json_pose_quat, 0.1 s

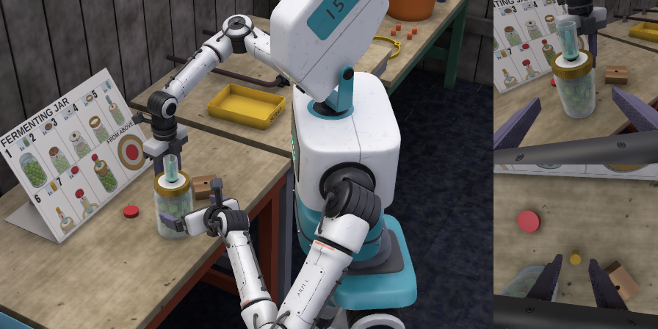R 467 -266 862, 0 0 -100, -61 -79 0, 48. L 401 -67 936, 43 -78 -46, -88 -48 0, 128. Base. Camera 277 1399 2129, -1 -81 -59, -100 3 -1
{"right": {"position": [0.467, -0.266, 0.862], "rotation": [0.000, -0.946, 0.325, 0.000], "gripper": 0.048}, "left": {"position": [0.401, -0.067, 0.936], "rotation": [0.267, 0.734, -0.434, 0.449], "gripper": 0.128}, "base": [0.000, 0.000, 0.000]}

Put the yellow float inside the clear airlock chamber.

{"right": {"position": [0.468, -0.266, 0.852], "rotation": [0.001, -0.946, 0.325, -0.001]}, "left": {"position": [0.401, -0.067, 0.935], "rotation": [0.266, 0.734, -0.435, 0.448]}}
